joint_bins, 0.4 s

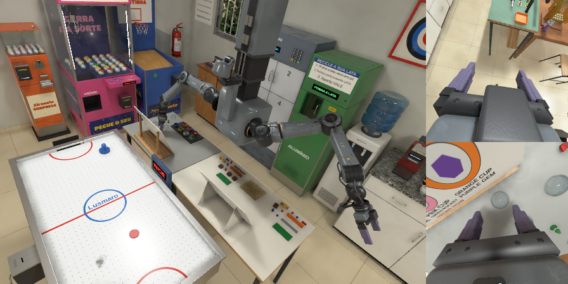R joints 36 93 -97 72 -24 18 -84, 188 -747 70, 10 -2 -99, -26 -97 -1, 67. L joints 54 145 -86 95 -44 -11 148, -50 892 453, -10 70 -71, 99 14 0, 94. Torso joints 545. Base. Camera 968 933 1322, -52 -61 -60, -82 56 13

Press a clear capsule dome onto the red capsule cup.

128 119 129 114 127 133 131 181 128 128 128 128 128 128 128 255 128 128 128 128
